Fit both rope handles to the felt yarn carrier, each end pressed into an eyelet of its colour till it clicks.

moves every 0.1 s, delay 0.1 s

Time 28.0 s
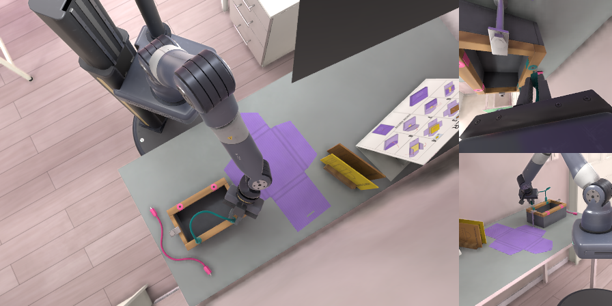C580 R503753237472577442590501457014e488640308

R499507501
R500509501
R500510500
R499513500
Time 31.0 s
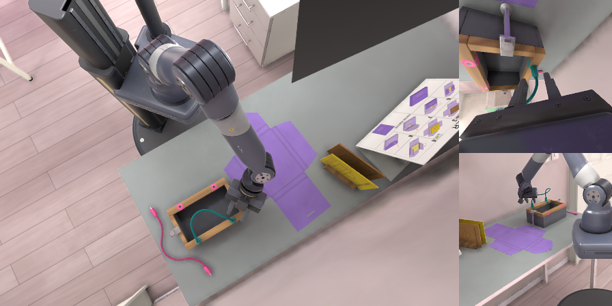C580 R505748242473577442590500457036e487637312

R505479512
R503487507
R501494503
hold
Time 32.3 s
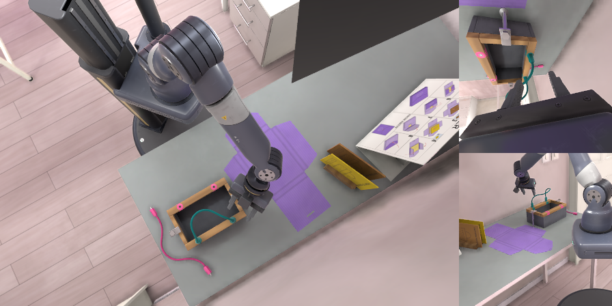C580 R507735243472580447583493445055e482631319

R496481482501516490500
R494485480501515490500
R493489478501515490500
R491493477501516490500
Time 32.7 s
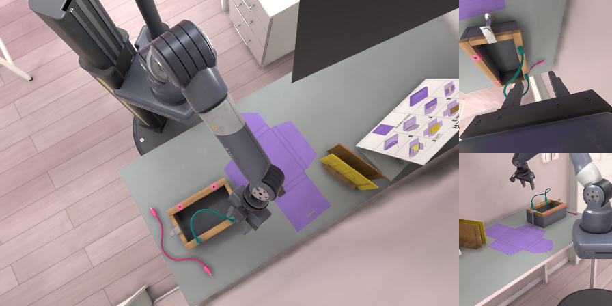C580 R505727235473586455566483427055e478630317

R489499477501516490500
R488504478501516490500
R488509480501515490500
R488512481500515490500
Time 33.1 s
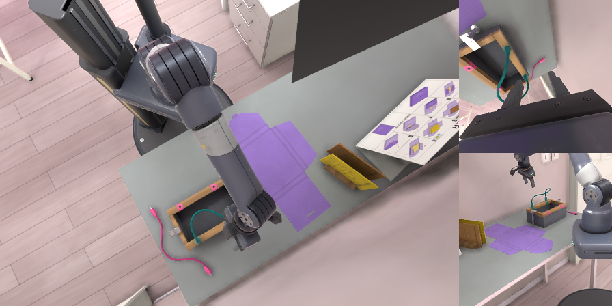C580 R500728224478591464541476412055e476634308

R488514482500516490500
R489515484501516490500
R488517485501516490500
R488518486501515490500
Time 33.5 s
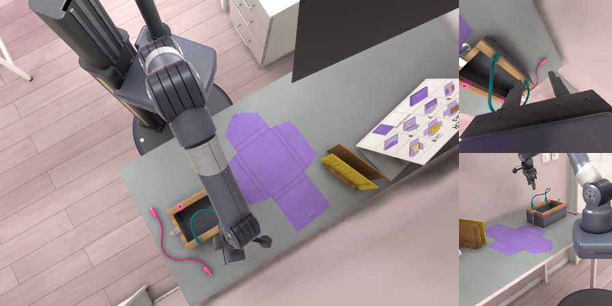C580 R496734217483594470518473405055e475638302

R489518487501515490500
R490519487501515490500
R489520488501516489500
R489520488501516489500
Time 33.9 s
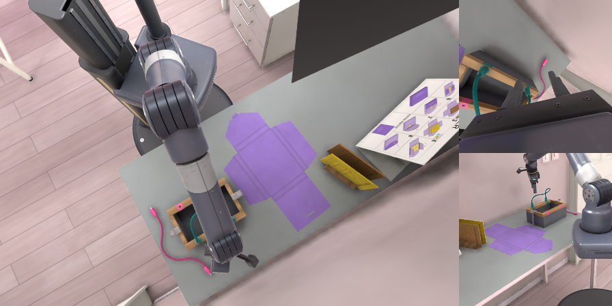C580 R492743211491596475492474404055e472643295

R490520489501515490500
R490521489501515490500
R490520489501516490500
R489520489501516490500
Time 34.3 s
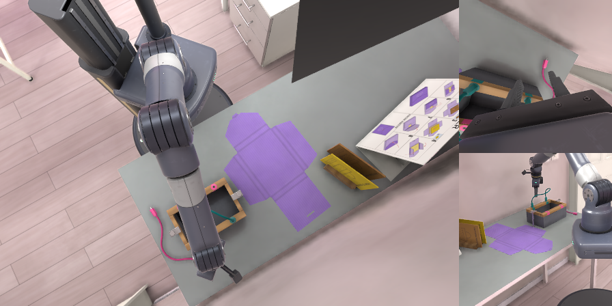C580 R487752206501597478466479408055e468648288

R490521489501516490500
R490520490501515490500
R489521489501516490500
R490520489500516490500
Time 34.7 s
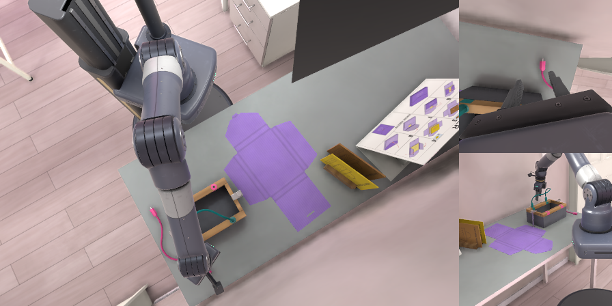C580 R483761201510597479443488419055e464654281

R491519490500515490500
R491517492501513491500
R494512494501509494500
R497506496500505497500
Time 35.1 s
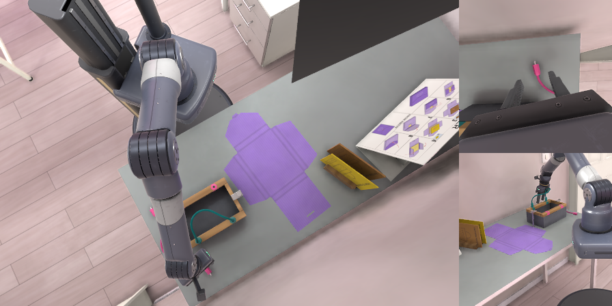C580 R479769196519596477426499433055e460661276

R499502499
R499500501500501499500
hold
hold
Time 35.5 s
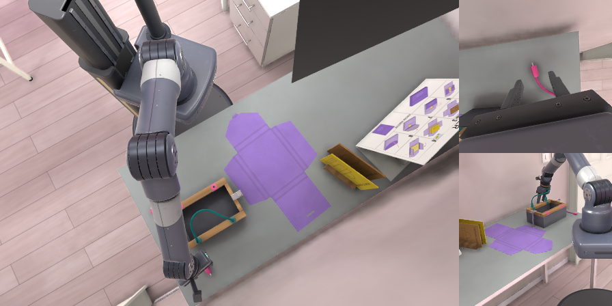C580 R478770195520595477424501435055e459663275

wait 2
R501500501
hold
R501499501
hold
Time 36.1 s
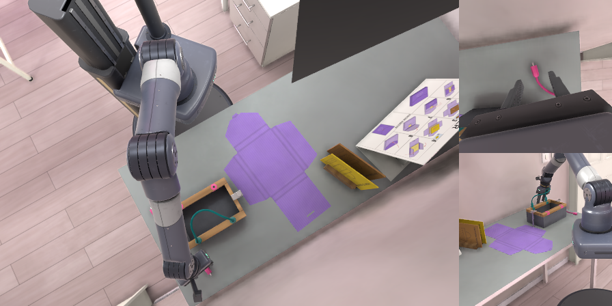C580 R479770195520595477424500435055e459663275

R500499501
hold
R501501500500500500483
R502505499
R504510497
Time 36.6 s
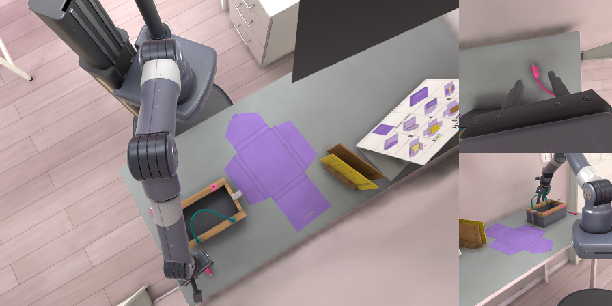C580 R479771195520595477424501435045e459664274

R505515495
R505517496500500501500
R503517498
R502514499
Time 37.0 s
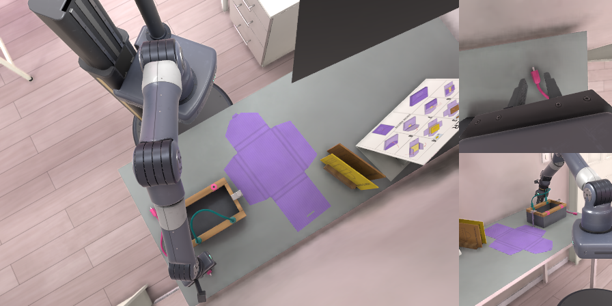C580 R481778193520595477424500435038e460668272

R500512500
R500507501
hold
hold
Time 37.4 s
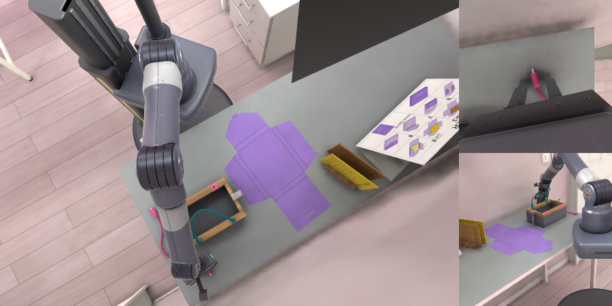C580 R481782193520595477424500435038e461672270

R500499501500500500462
hold
hold
hold
hold
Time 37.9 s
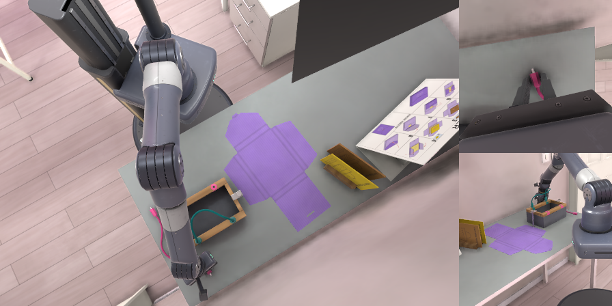C580 R481782193519595477424500435020e461672270

hold
hold
hold
R499493501
R497486502500499502500
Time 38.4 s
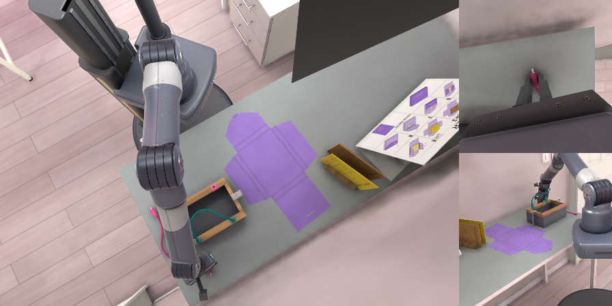C580 R481782193520595477424500435016e461672270

R493479506501495506500
R490474511502492511500
R487469513502491514500
R486467514502490516500
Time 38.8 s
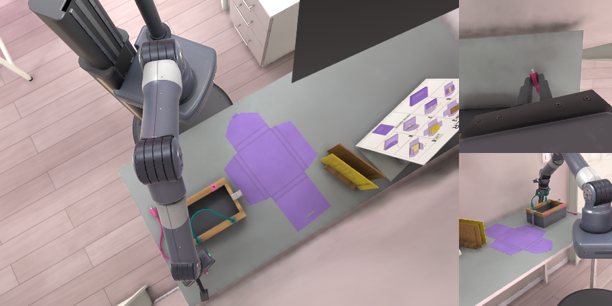C580 R478773196510597480430493429016e461666273

R486467515503489516500
R485466515503489516500
R485466515503490516500
R485468516503490517500
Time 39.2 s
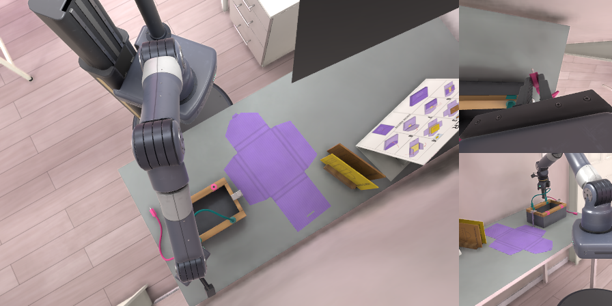C580 R471759202490598483445480419016e463656280

R485470519503489517500
R485472522502489516500
R484476524502490516500
R483479527503490516500
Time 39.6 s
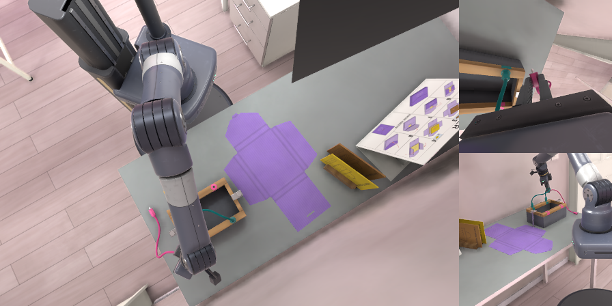C580 R465746210469594483465472411016e465647288

R484484529503490516500
R484488531503490516500
R486493532503490516500
R487496533503490516500
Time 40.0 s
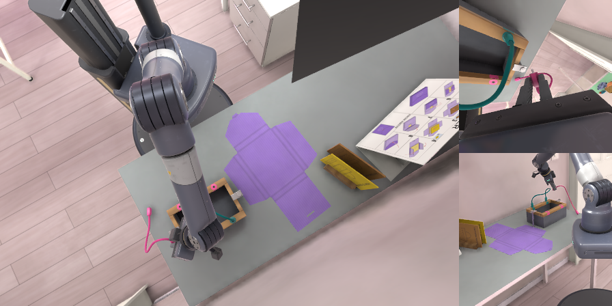C580 R458740223450585480486469406016e467639297

R492498535503490516500
R499499535502490516500
R508500534502490516500
R514500533503490516500
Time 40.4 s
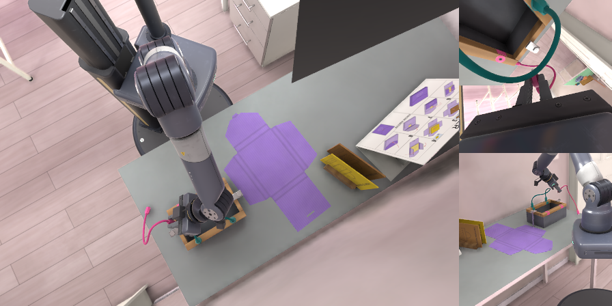C580 R455739237435571473508471405016e470635303

R520500531503490516500
R524500529503490516500
R527500526503489516500
R529500524503490516500
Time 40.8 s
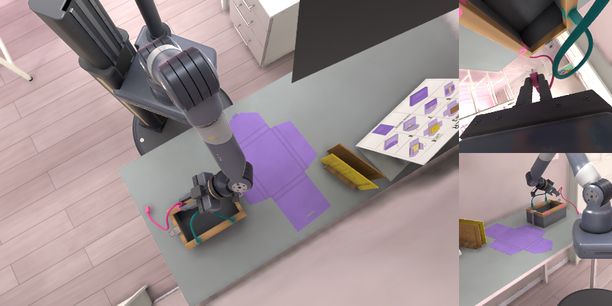C580 R464740250424555465529480406016e480636307

R531500522503490516500
R532500521503490516500
R529500518502491514500
R527500516502491513500
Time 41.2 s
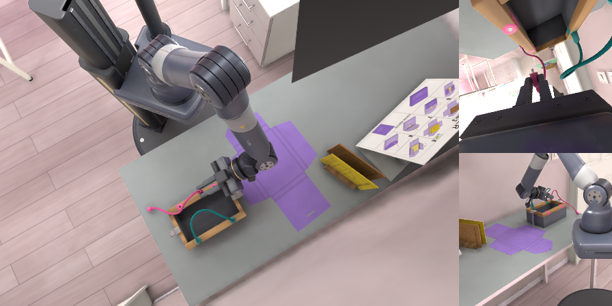C580 R478740260419538455546492412016e495642311

R519500511501494509500
R512500507501496506500
hold
R501500501
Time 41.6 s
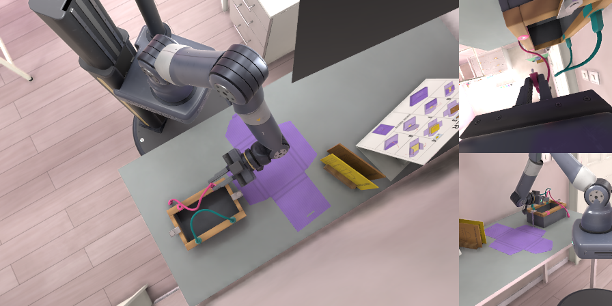C580 R486740264419529448554500416016e504647315

hold
hold
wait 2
R499499499
R498500499
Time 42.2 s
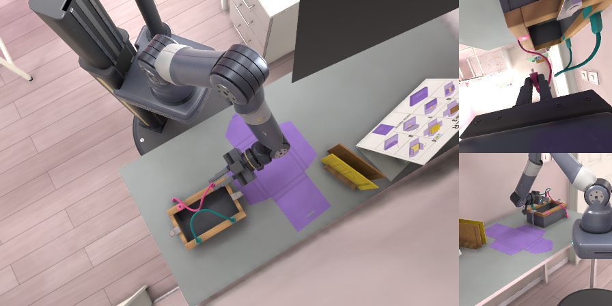C580 R486740264419529448554500416016e504647315

hold
R499500500
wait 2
R499505500
R499511500500500501500
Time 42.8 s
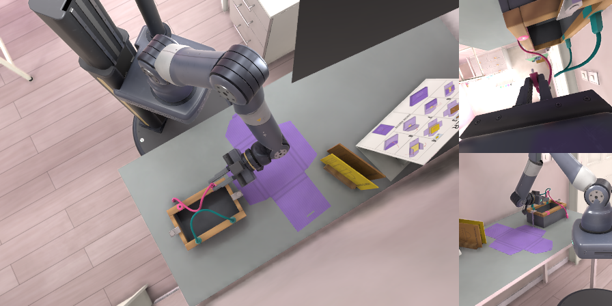C580 R486740264419529448554500416016e504647315

R500516500
R500519501
R500520501
R500519500
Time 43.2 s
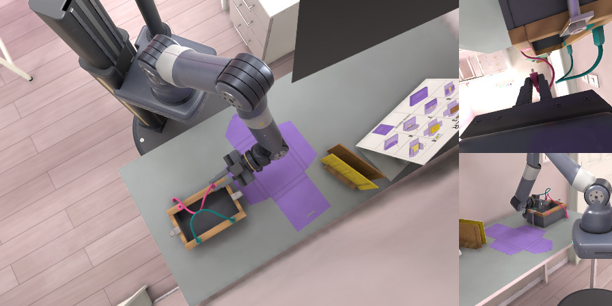C580 R486746264419528449554501416016e508652312

R499514500500500500500
R499510500
R499507500
R499506501
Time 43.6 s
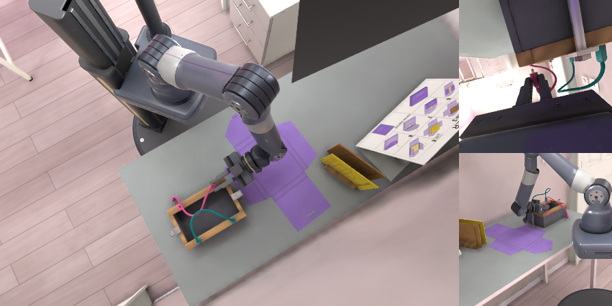C580 R486753264419528448554501416016e511657310

R499507501
R500508500
R500510500500500500500
R499513500
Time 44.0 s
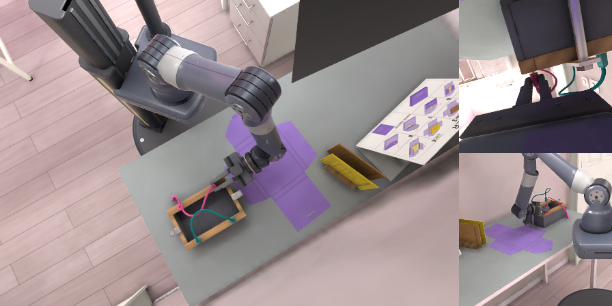C580 R486755264419527448554500416016e513660309

R499515500
R499515500
R499515500
hold
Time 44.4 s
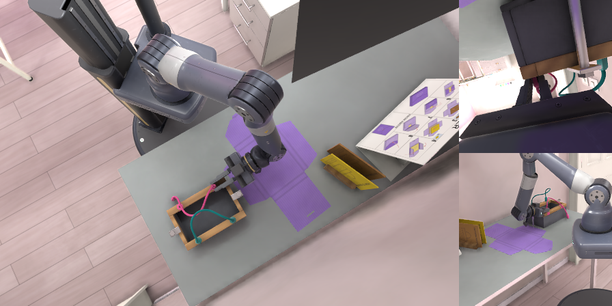C580 R486757264418524448554500416016e514663308

R499515500
hold
hold
R499511500
R499507500
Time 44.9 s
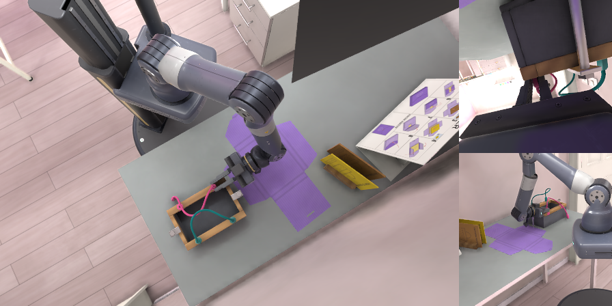C580 R486757264418523448554500416016e514663308

R499502500
R499499500
R499498500
hold
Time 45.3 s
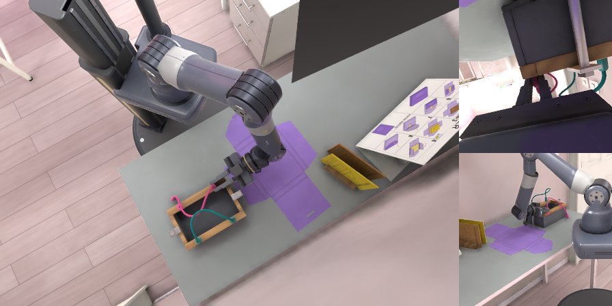C580 R486757264419528448554501416016e513661309

hold
hold
R500499500
R500500500500500501520
hold
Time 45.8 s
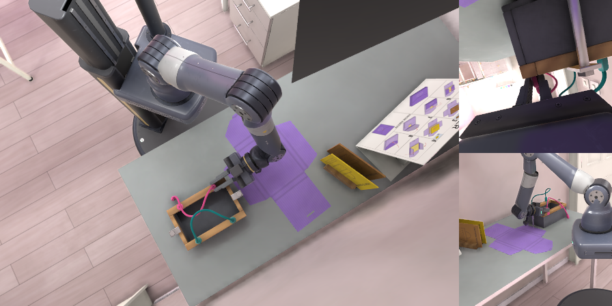C580 R486757264419528449554501416016e513660309

hold
hold
hold
hold
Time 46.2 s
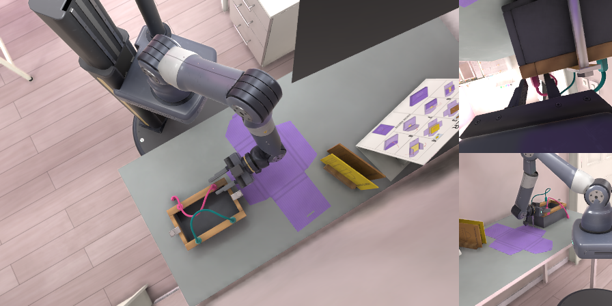C580 R486757264419527449554501416036e513661309

R504497503
R509493507500500500519
R514486514500499499500
R515480520502497499500
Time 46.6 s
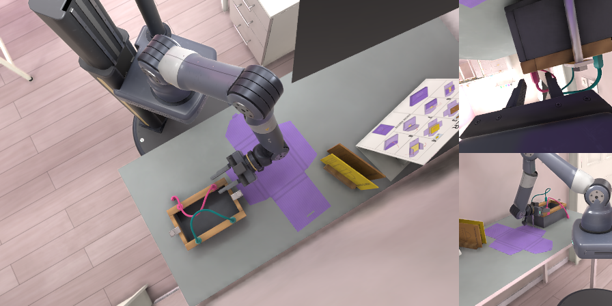C580 R489755266419528448554501416046e513660310

R503478524506492500500
R487480523509488500500
R475485520510487499500
R469491516511486499500
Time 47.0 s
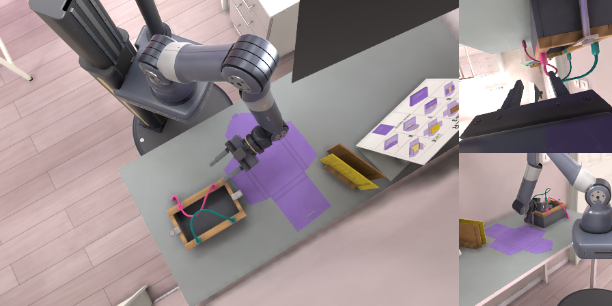C580 R488746276427533441565508424055e510648321

R466501510512486499500
R466510503511486499500
R467517497511486499500
R469521493512486499500
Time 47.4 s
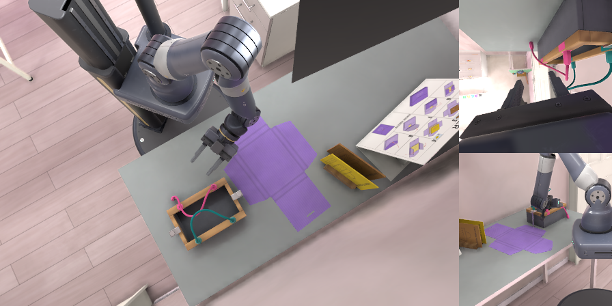C580 R474748279441545433580519442055e500639324

R471524490512486499500
R473525489511486499500
R477526488511485499500
R478527487512485499500
